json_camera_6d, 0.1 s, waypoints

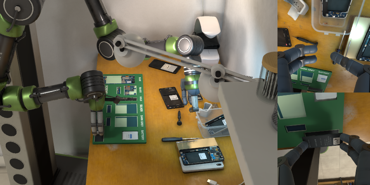R -146 116 1555, 1 82 57, 2 57 -82, 70, tips 0 -44 145, 12 43 147, -12 43 147. L 186 57 1551, -1 78 62, 16 61 -77, 25, tips 0 22 129, 12 -21 131, -12 -20 130. Base. Camera 1054, 0 -81 -58
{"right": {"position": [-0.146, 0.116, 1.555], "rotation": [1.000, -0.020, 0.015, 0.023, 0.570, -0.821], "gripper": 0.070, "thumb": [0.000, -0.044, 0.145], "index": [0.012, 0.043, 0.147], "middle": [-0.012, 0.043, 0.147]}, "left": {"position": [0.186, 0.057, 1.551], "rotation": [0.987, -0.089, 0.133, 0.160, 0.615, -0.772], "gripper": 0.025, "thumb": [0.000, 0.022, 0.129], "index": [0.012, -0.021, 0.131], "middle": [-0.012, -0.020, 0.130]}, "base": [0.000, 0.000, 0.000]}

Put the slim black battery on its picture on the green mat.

{"right": {"position": [-0.149, 0.117, 1.556], "rotation": [1.000, -0.018, 0.018, 0.025, 0.568, -0.822], "gripper": 0.055, "thumb": [0.000, -0.035, 0.145], "index": [0.012, 0.035, 0.146], "middle": [-0.012, 0.036, 0.146]}, "left": {"position": [0.186, 0.057, 1.551], "rotation": [0.987, -0.088, 0.134, 0.160, 0.614, -0.773], "gripper": 0.026, "thumb": [0.000, 0.022, 0.129], "index": [0.012, -0.020, 0.130], "middle": [-0.012, -0.021, 0.130]}, "base": [0.000, 0.001, 0.000]}
